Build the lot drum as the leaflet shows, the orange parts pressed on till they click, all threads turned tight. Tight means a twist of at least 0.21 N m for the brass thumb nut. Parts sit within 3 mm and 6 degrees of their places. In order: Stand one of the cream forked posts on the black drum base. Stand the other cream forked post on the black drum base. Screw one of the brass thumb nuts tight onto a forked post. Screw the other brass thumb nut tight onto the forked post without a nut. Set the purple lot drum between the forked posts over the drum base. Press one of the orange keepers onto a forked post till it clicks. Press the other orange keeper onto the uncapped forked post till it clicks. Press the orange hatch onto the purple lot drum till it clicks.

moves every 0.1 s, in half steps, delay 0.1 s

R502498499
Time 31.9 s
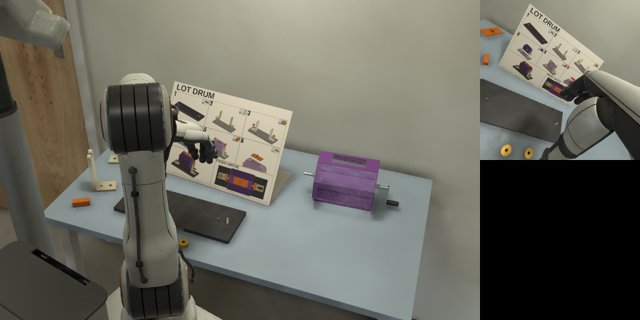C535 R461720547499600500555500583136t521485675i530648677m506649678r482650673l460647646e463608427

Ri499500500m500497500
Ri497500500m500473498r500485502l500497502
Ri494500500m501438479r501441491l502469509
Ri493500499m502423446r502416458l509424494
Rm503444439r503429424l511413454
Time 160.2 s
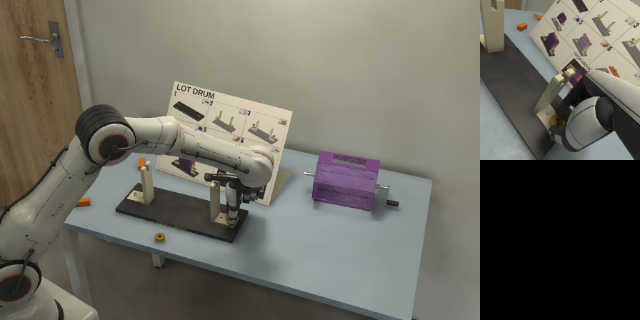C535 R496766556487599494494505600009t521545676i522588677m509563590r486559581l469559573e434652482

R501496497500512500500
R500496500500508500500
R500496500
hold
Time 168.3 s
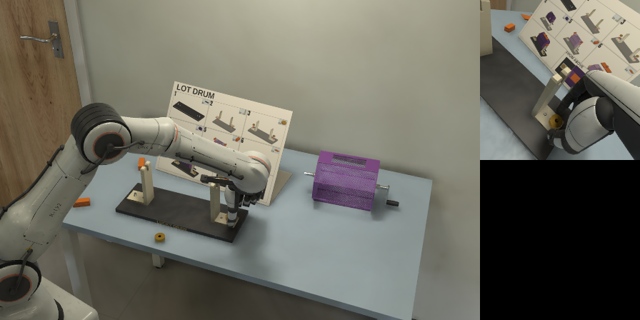C535 R496766557486599500505501600021t521537677i522597678m509562605r486557594l469555585e432649480

Rt500502500i500496500
Rt501511497i501489497m500500498r500500498l501501498
Rt502524492i503478492m500499495r500500496l501501496
Rt504538486i506465486r500500496
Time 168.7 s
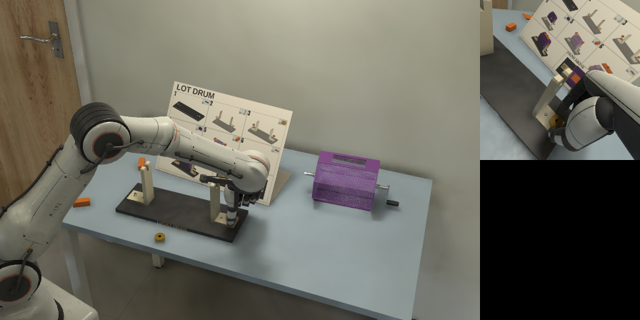C535 R496766557487599499504501600012t521543677i522589678m509562605r486557594l470555584e432649480

Rt504539485i506464485m500500495r500500496l501501496
Ri506464485m500500495r500500496l501501496
Rr500500496
Rm500500496r500501496l500501497
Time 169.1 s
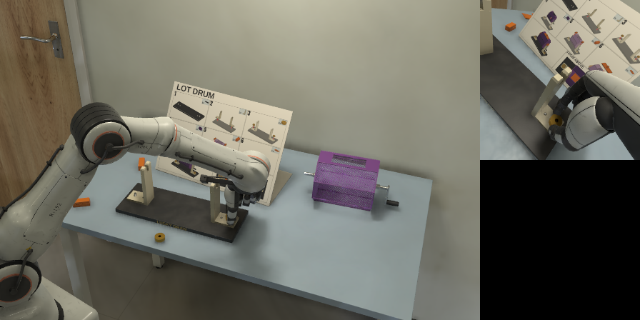C535 R496766556487599500504501600007t522546676i528587678m509562598r486557588l470557579e432649480

R500498500500502500500t506538485m500500496r500501496l500501497
R500498500500508500500
R499498498500512500500t507538485m500500496r500501496l500501497
R499498498500510500500
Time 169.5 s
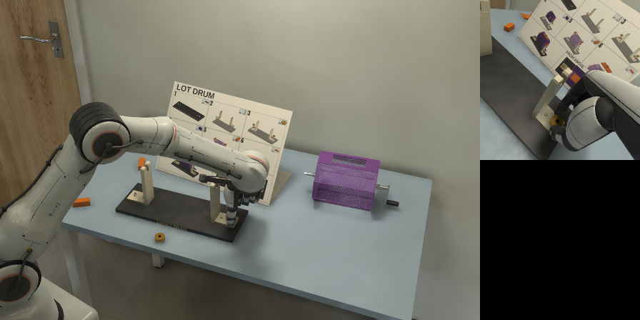C535 R496766557486599500507501600008t520545676i524587678m509562593r486558584l470558575e431649480

Rm500501497r499501497l500501498
hold
Rt509538485i504465485m500502498r499502499
hold
R502498499499508498500
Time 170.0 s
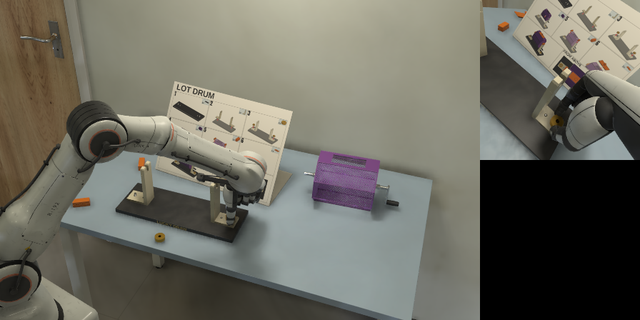C535 R495766557486599500511501599008t519545676i525587678m509563590r486559580l469559573e431648480

R500498500499514498500t510538485r500502499
R499498498502510499500
R499498498502504499500
hold
